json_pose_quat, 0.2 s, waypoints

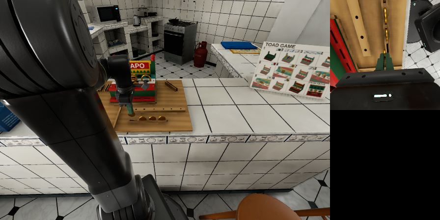R 385 -150 77, 1 0 -100, -86 51 -1, 4. Base. Head -32 42. Camera -99 -44 505, 63 -39 -67, -53 -85 0
{"arm": {"position": [0.385, -0.150, 0.077], "rotation": [0.003, -0.496, 0.868, -0.001], "gripper": 0.004}, "base": [0.000, 0.000, 0.000], "head": [-0.555, 0.734]}

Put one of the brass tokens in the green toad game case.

{"arm": {"position": [0.430, -0.146, 0.099], "gripper": 0.000}}
